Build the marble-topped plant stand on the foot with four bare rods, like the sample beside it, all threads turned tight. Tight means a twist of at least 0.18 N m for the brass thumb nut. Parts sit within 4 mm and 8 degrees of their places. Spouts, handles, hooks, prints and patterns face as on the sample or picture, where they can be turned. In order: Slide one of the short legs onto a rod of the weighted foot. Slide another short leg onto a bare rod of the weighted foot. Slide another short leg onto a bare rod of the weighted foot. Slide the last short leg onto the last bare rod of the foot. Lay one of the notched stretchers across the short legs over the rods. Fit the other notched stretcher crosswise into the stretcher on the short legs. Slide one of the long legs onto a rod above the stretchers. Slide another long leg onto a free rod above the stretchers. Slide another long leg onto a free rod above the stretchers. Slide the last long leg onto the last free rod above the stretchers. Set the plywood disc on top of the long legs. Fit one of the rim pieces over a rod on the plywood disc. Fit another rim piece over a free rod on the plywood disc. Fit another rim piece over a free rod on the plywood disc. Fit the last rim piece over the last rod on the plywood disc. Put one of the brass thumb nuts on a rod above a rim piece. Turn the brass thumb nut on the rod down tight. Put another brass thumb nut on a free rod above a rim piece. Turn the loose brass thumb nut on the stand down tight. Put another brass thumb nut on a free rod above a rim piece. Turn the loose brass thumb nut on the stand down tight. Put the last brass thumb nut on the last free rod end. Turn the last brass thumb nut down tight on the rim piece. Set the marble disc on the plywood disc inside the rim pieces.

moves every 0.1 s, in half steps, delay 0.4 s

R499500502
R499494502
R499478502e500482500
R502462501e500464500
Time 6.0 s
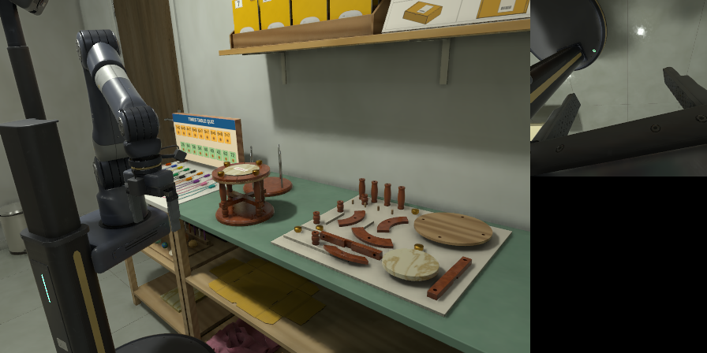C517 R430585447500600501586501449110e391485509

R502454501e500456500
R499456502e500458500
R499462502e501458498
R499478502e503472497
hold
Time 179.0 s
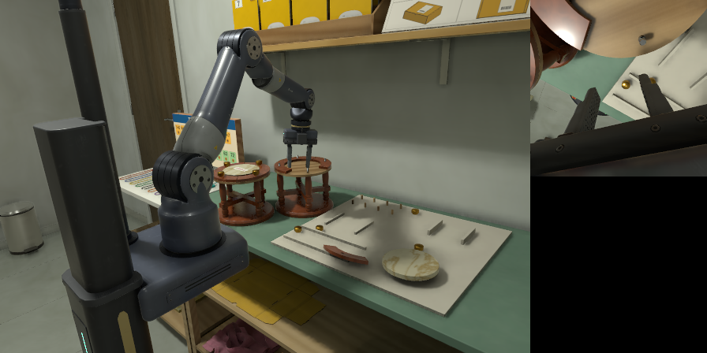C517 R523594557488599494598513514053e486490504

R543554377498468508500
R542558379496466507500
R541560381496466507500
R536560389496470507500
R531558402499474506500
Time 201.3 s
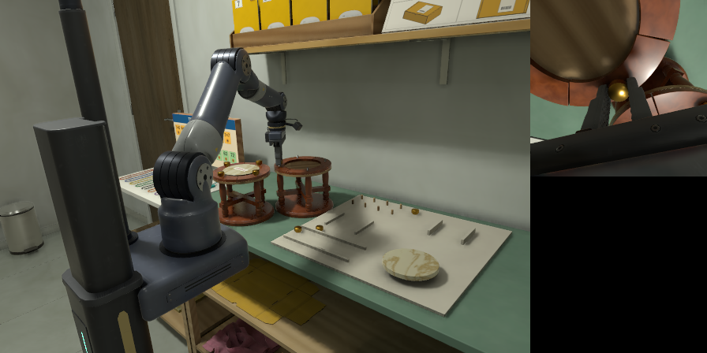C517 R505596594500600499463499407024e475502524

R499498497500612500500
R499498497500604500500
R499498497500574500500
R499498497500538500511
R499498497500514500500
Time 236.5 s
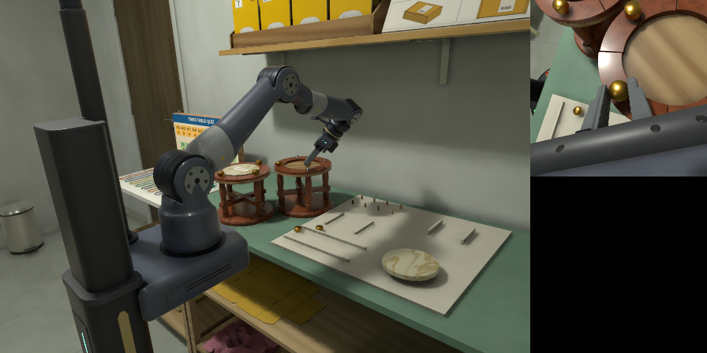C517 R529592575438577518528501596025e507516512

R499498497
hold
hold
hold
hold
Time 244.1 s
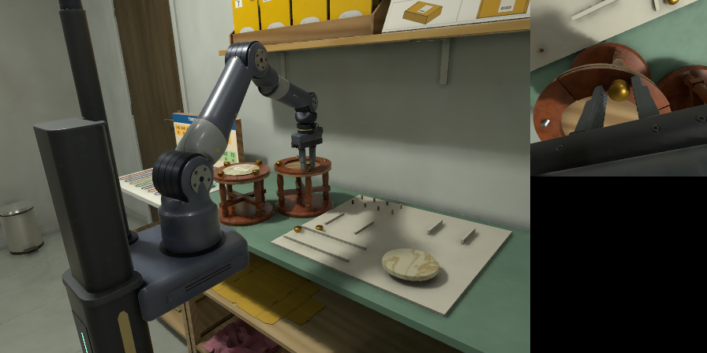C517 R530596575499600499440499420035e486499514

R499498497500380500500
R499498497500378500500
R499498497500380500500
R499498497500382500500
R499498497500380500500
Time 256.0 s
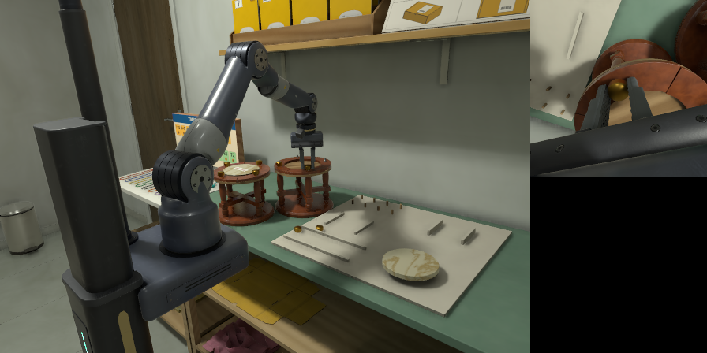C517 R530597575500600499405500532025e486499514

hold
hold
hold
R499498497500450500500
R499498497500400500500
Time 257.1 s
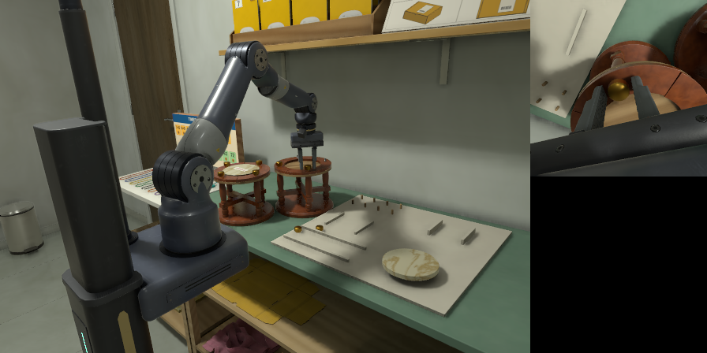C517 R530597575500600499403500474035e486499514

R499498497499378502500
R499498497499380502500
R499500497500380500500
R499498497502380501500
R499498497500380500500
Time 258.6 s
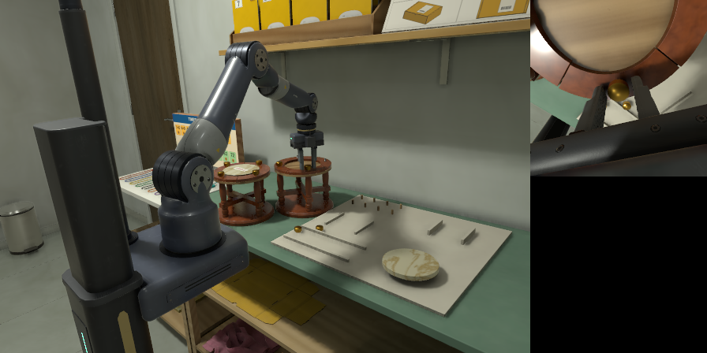C517 R530597575500600499589501546035e486499514

R499498497500380500500
R499498497501378498500
R498500499501386498465
R499498497500422500500
R499498497500462500500
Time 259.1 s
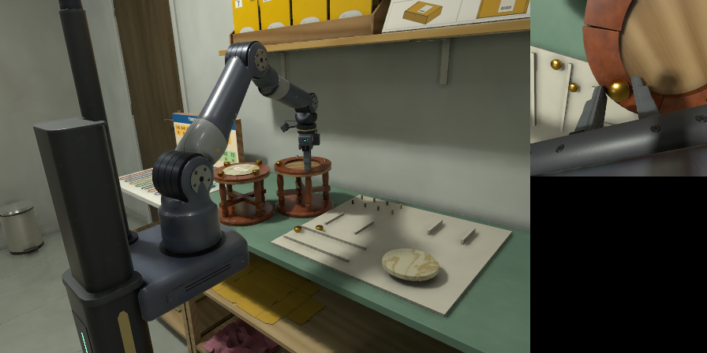C517 R530597575499600499498501600035e487499514

R501498498500486500500
hold
hold
R501498498500550500500
R501498498500600500500
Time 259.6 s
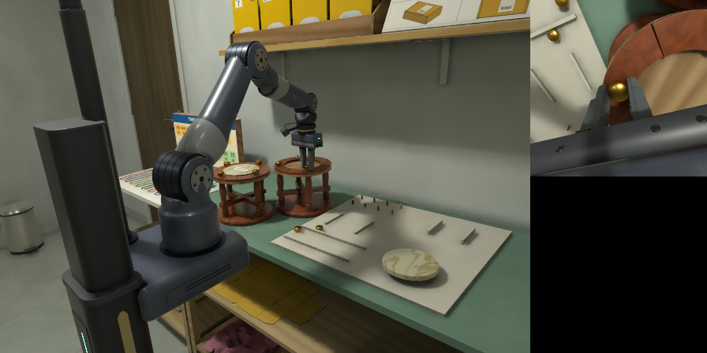C517 R530597575500600499433500574025e486499514

R501498498500620500500
R501498498500620500500
R501498498500620500500
R501498498500622500500
R501498498500622500500
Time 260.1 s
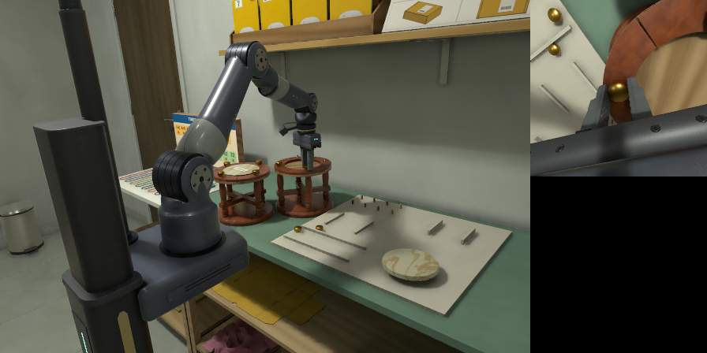C517 R530597575499600499472501596025e486499514

R499498497500622500500
R499498497500624500500
R499498497500620500500
R499498497500620500500
R499498497500622500500
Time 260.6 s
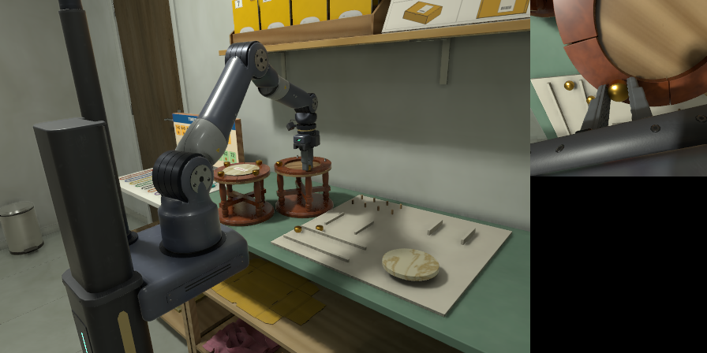C517 R530597575499600499574501567025e487499514

R499498497500620500500
R499498497500620500500
R499498497500620500500
R499498497500620500500
R499498497500620500500
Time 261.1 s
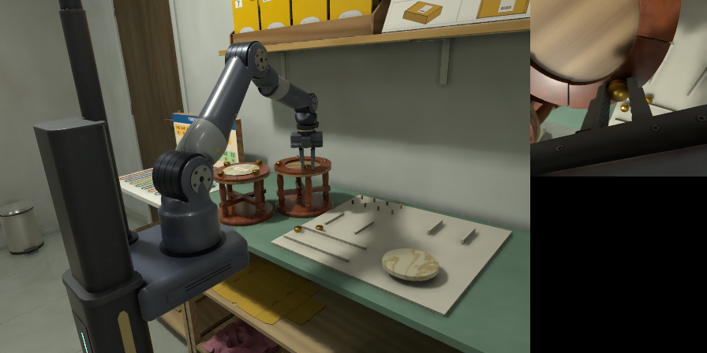C517 R530597575499600500588500452025e486499514

R499498497500622500500
R499498497500622500500
R499498497500620500500
R499498497500620500500
R499498497500620500500
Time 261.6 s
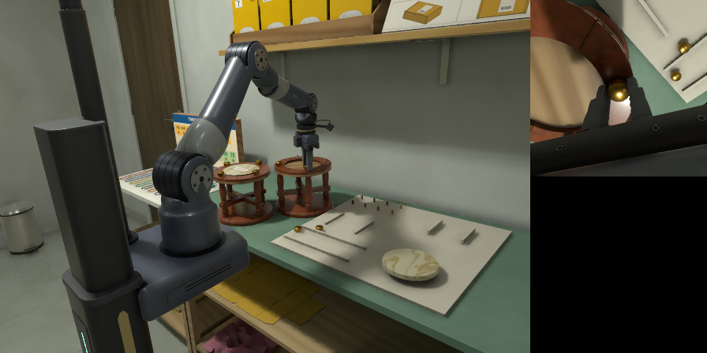C517 R530597575500600500506500400025e486499514

R498498499500620500500
R498498499500622500500
R498498499500620500500
R499498497500612500500
R501498498500578500500
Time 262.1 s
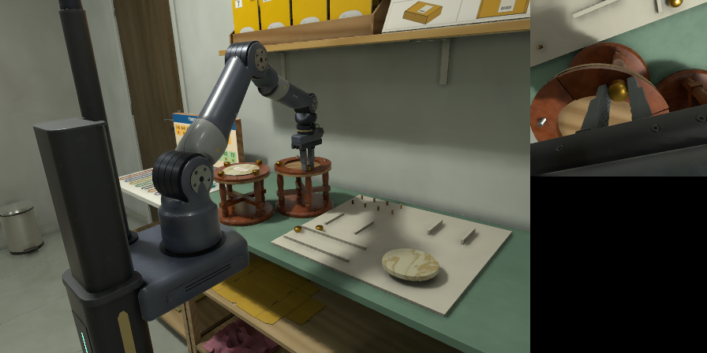C517 R530597575500600499413500451025e486499514

R501498498500540500510
R501498498502514501500
hold
R499498497500500500500
hold
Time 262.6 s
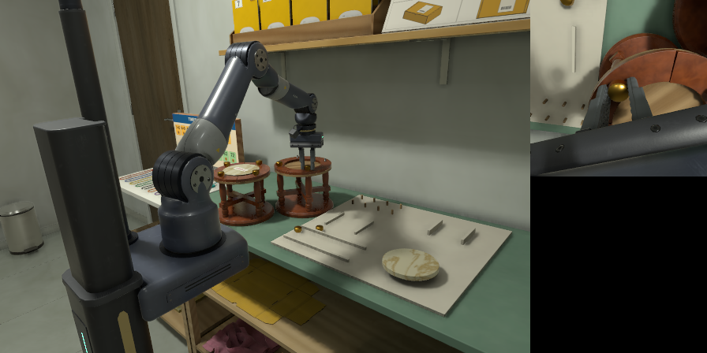C517 R530597575500600499408500539025e486499514

hold
hold
R499498497500454500500
R499498497500408500500
R499498497500390500500
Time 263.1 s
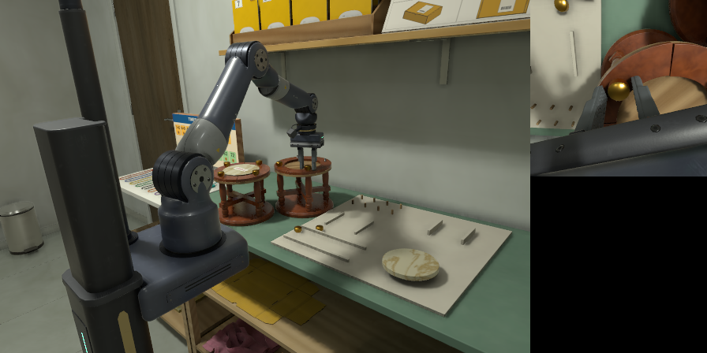C517 R530597575500600500409500542035e487499514

R499498497500388500500
R499498497500388500500
R499500497500388500500
R499500497500388500500
R499498497500388500500
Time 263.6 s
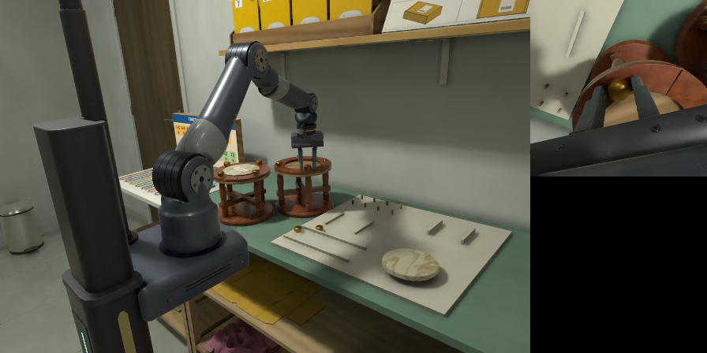C517 R530597575500600499402499479035e487499514

R499498497502388501500
R499498497502390501500
R499498497500388500500
R499498497500388500500
R499498497500388500500
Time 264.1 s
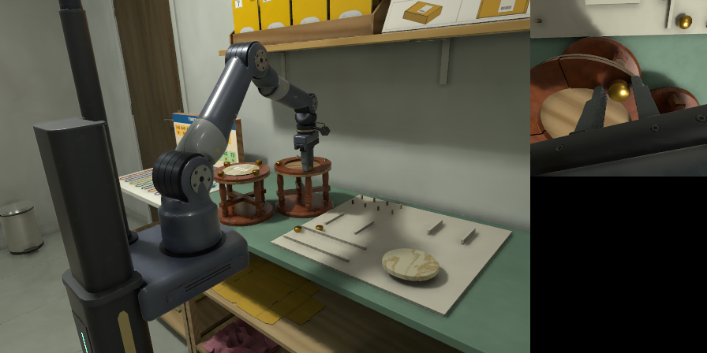C517 R530597575500600499469499405035e487499514

R499498497500388500500
R499498497500388500500
R499498497500390500500
R499498497500388500500
R499498497500386500500
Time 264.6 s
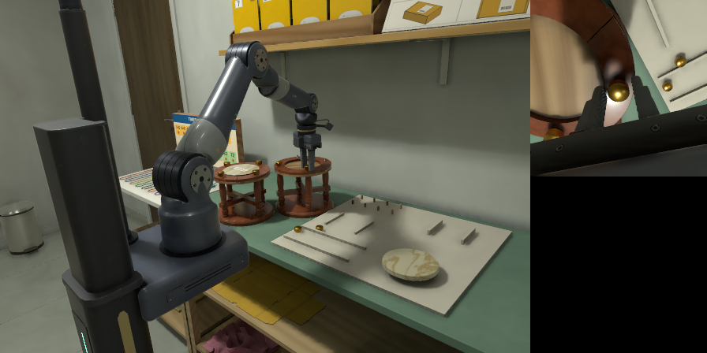C517 R530597575499600499566500425035e487499514

R498498499500388500500
R499498497500394500465
R499498497500428500500
R499498497502462501500
hold
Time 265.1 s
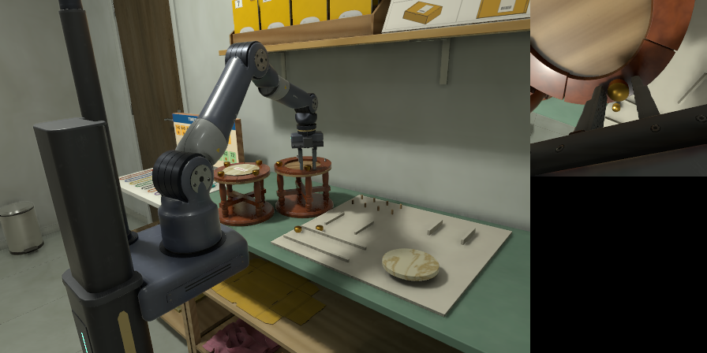C517 R530597575499600499598501520035e487499514

R499498497501496498500
hold
hold
hold
hold
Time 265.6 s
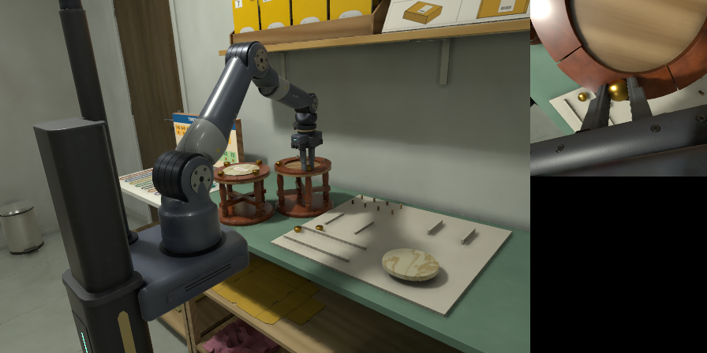C517 R530597575499600499579501561025e487499514

R499498497500546500500
R499498497500592500500
R499498497500606500500
R499498497500608500500
R499498497500608500500
R499498497500608500500
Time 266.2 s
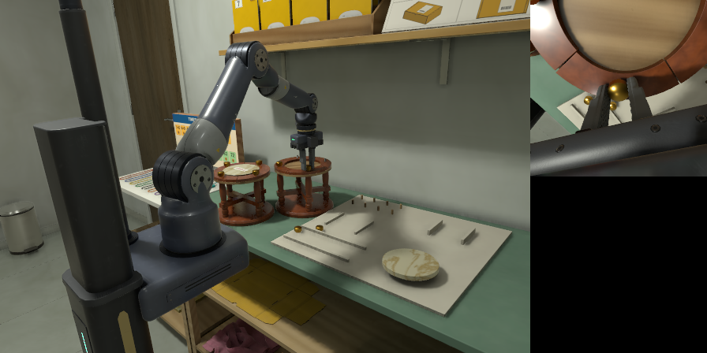C517 R530597575499600499594501533025e487499514

R499498497500610500500
R499498497500610500500
R499498497500608500500
R499498497500608500500
R499498497500608500500
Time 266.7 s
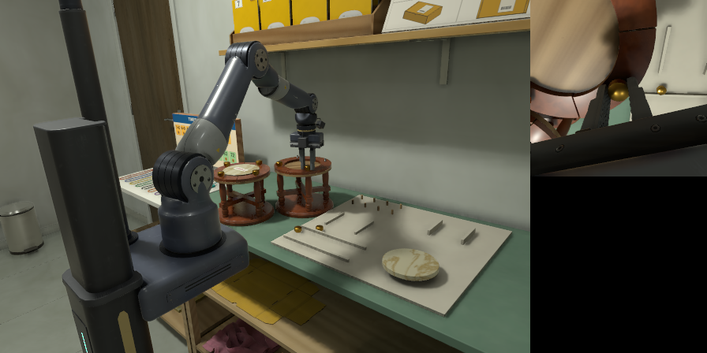C517 R530597575499600499578500437025e487499514

R499498497500608500500
R499498497500608500500
R499498497500604500500
R499498497500584500500
R499498497500560500500
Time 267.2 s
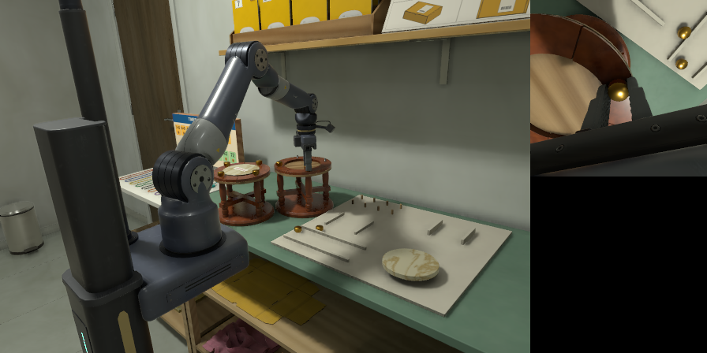C517 R530597575500600500488500401025e486499514

R499498497500550500500
R499498497500548500500
R499498497500548500500
R499498497500546500500
R499498497500548500500
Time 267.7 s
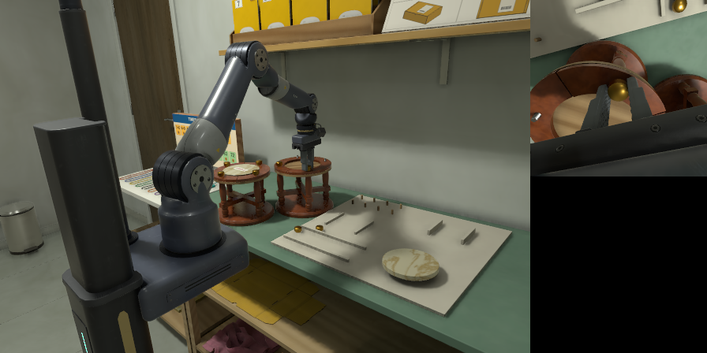C517 R530597575500600500426500433025e486499514

R499498497500546500500
R499498497500536500500
R499498497500524500500
R499498497500498500500
hold
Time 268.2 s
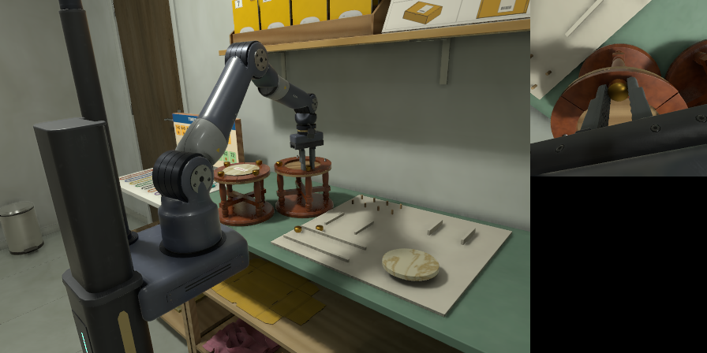C517 R530597575500600500405500470025e486499514

hold
hold
hold
R499498497500496500515
hold
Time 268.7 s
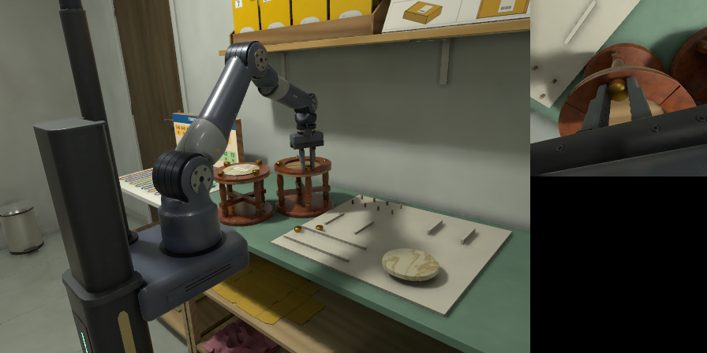C517 R530597575500600499403500475024e486499514

hold
hold
hold
hold
R499486497
R499472497
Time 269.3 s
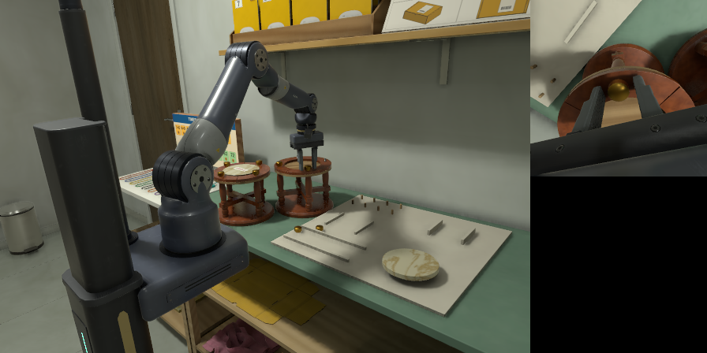C517 R530597575500600499404500473039e486499514

R499452497
R499440497
R499446497
R499462497
R499482497
R499492497
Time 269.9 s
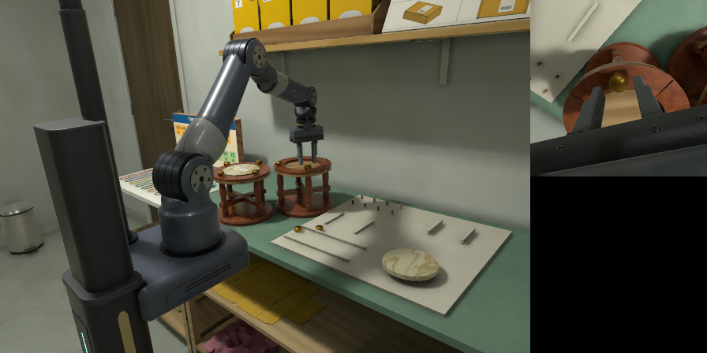C517 R530588575500600499404500473039e485496512

hold
hold
B500501500
B501509500
B502523500
B503538499
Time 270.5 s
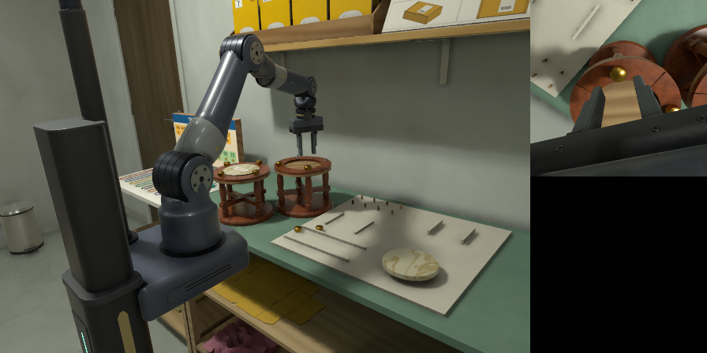C517 R530584575500600499404500473039e484494511

B504549499
B505554499
B505552500
B504543500
B503530500
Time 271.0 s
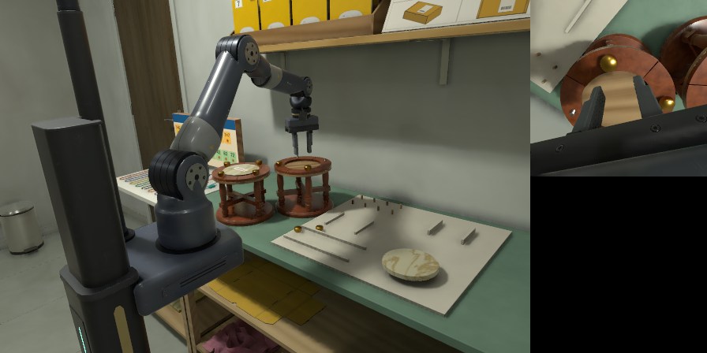C517 R523583583500600499404499473039e475494522

B501514499
R503498495
hold
hold
hold
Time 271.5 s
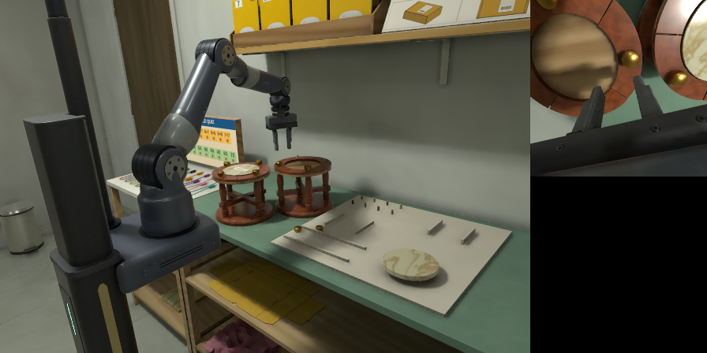C517 R508584602500600499404500473039e462494538

hold
hold
R499482497
R500466493500498500500
R500458479500486500500
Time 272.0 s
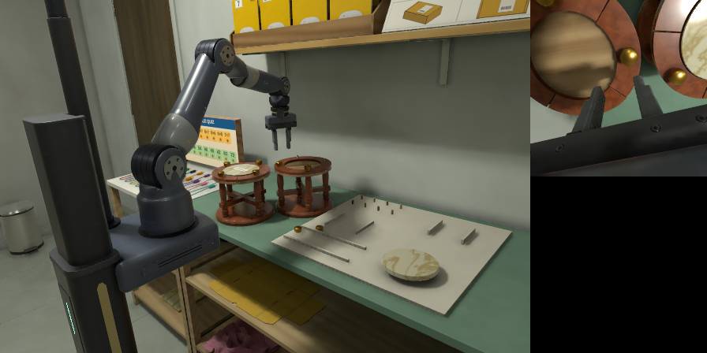C517 R509584601500600499404500473039e463495537

R504464461500472500500
R508484431500452500500
R511508405500432500503
R512532391500420500500
R513550385500414500500
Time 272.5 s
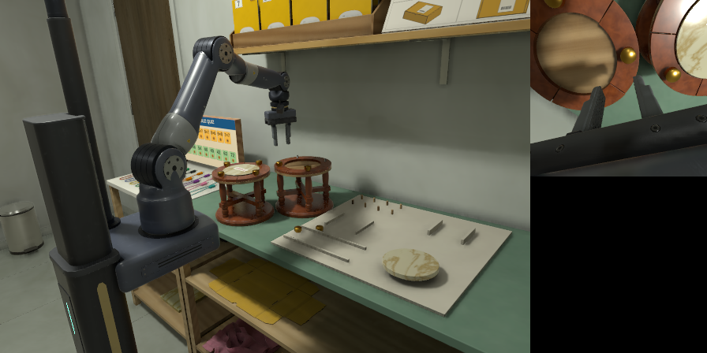C517 R509577599500600499406500467039e461491533

R512564387500416500500
R512572391500418500500
R510582395498420499500
R511588400498426499500
R510594411499432502500
